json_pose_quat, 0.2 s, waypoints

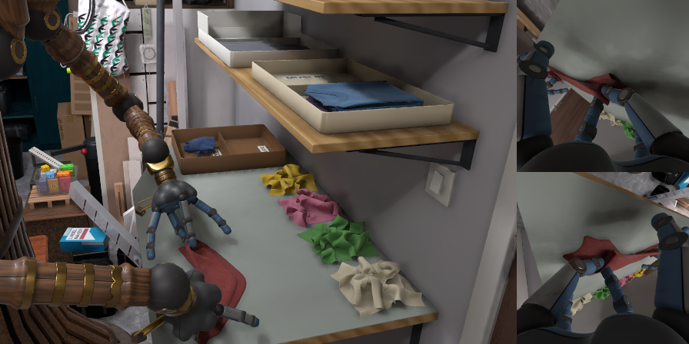R 461 -433 834, 27 61 -74, 30 68 67, 0, tips 0 -11 181, 116 0 177, -3 9 181, -115 0 177. L 461 -140 836, 28 -66 -69, -27 64 -72, 0, tips 0 10 181, 116 0 177, 0 -7 183, -116 0 177. Camera 379 -1275 1552, 21 89 -41, 98 -22 3
{"right": {"position": [0.461, -0.433, 0.834], "rotation": [0.074, 0.195, 0.913, 0.350], "gripper": 0.000, "thumb": [0.000, -0.011, 0.181], "index": [0.116, 0.000, 0.177], "middle": [-0.003, 0.009, 0.181], "ring": [-0.115, 0.000, 0.177]}, "left": {"position": [0.461, -0.140, 0.836], "rotation": [0.077, -0.182, 0.902, -0.384], "gripper": 0.000, "thumb": [0.000, 0.010, 0.181], "index": [0.116, 0.000, 0.177], "middle": [0.000, -0.007, 0.183], "ring": [-0.116, 0.000, 0.177]}}

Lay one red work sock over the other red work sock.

{"right": {"position": [0.456, -0.433, 0.831], "thumb": [0.000, 0.022, 0.157], "index": [0.115, 0.000, 0.177], "middle": [0.000, -0.035, 0.144]}, "left": {"position": [0.456, -0.142, 0.834], "thumb": [0.000, -0.025, 0.156], "middle": [0.000, 0.043, 0.143]}}
